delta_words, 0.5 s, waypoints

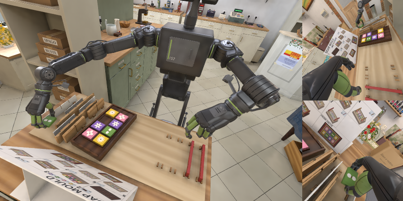R -442 567 470, 0 100 0, -17 0 -99, 51, tips 15 12 125, 24 78 125, 6 79 125, -10 40 59, -21 40 54. L 212 396 319, 0 100 0, 99 0 17, 60, tips 15 -9 125, 24 -84 125, 6 -84 126, -10 -40 66, -21 -39 59. Base. Camera 647, 6 64 77, 99 -10 0

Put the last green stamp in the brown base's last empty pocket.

R right 104 up 33 away 25 ccw 30 close 14t501511499i499494500m500494499r500501497l500501498 L right 0 open 1t500500500i500500500m500500500r500500500l500500500 B500500500
